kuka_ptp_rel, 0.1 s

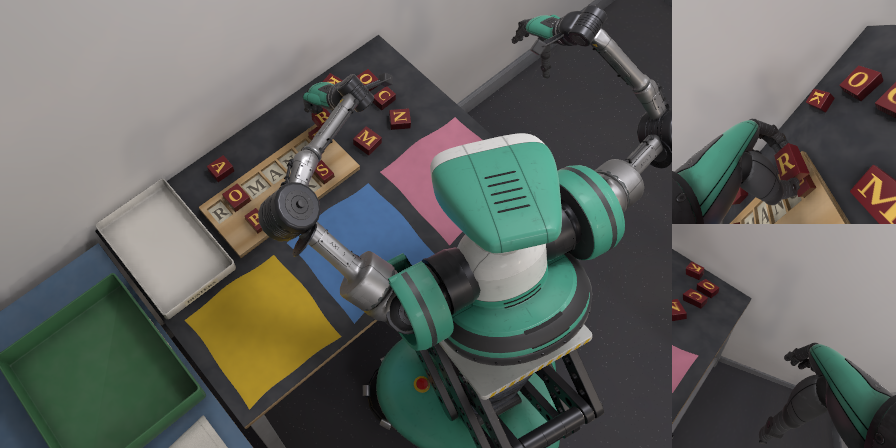R joints 74 76 -12 118 -100 100 -149, 496 -348 179, 0 0 -100, 100 0 0, 96, tips 15 -12 123, 21 106 124, 4 106 125, -13 107 122, -28 104 102. L joints 147 31 -118 97 80 -74 67, 641 127 86, -2 20 -98, -99 -10 0, 45, tips 15 -18 124, 23 -78 126, 6 -78 125, -10 -42 56, -22 -41 51. Torso joints 86. Base. Camera -265 517 1520, 40 -18 -90, -47 -88 -4

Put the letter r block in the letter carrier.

R: PTP_REL {A1 0.10, A2 -0.08, A3 -0.07, A4 0.01, A5 -0.05, A6 0.08, A7 0.03}
L: PTP_REL {A1 0.73, A2 3.49, A3 -0.35, A4 2.19, A5 -0.83, A6 -0.30, A7 -0.71}
L: GRIP(29.9)
